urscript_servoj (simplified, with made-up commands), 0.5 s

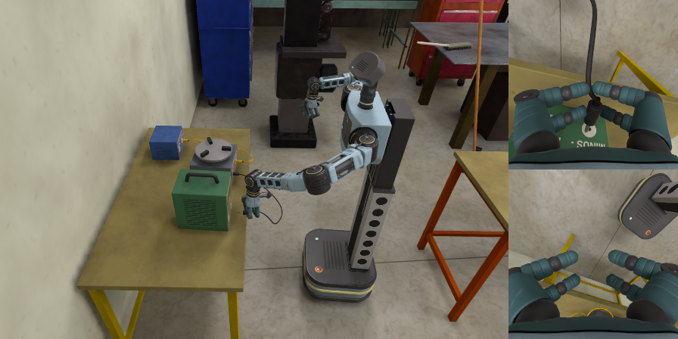R joints 91 123 -100 133 -95 80 67, 262 -448 158, 6 4 -100, -55 84 0, 34, tips 19 -25 109, 19 25 110, -19 25 109, -19 -26 110. L joints 84 47 -109 79 -95 64 145, 545 298 53, 8 4 -100, -33 94 1, 1, tips 19 6 109, 19 -11 107, -19 -15 108, -19 15 108. Torso joints 755. Base. Camera 430 1455 1268, 7 -78 -63, -100 -9 1
right: servoj([1.5811, 2.1439, -1.7443, 2.3147, -1.6608, 1.3879, 1.1651])
right: rq_move(177)
right: set_thumb([0.019, -0.025, 0.109])
right: set_index([0.019, 0.025, 0.110])
right: set_middle([-0.019, 0.025, 0.109])
right: set_ring([-0.019, -0.026, 0.110])
left: servoj([1.4735, 0.8157, -1.9069, 1.3818, -1.6500, 1.1100, 2.5250])
left: rq_move(252)
left: set_thumb([0.019, 0.006, 0.109])
left: set_index([0.019, -0.011, 0.107])
left: set_middle([-0.019, -0.015, 0.108])
left: set_ring([-0.019, 0.015, 0.108])
set_torso([0.755])
set_base([0.000, 0.000, 0.0000])

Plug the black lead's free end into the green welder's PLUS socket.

right: servoj([1.5817, 2.1470, -1.7424, 2.3170, -1.6595, 1.3893, 1.1641])
right: rq_move(178)
right: set_middle([-0.019, 0.026, 0.109])
left: servoj([1.4390, 0.6429, -1.9295, 1.2948, -1.6368, 1.0666, 2.5109])
left: rq_move(255)
left: set_thumb([0.019, -0.005, 0.099])
left: set_index([0.019, 0.005, 0.095])
left: set_middle([-0.019, 0.002, 0.094])
left: set_ring([-0.019, -0.002, 0.094])
set_base([0.000, 0.000, -0.0001])
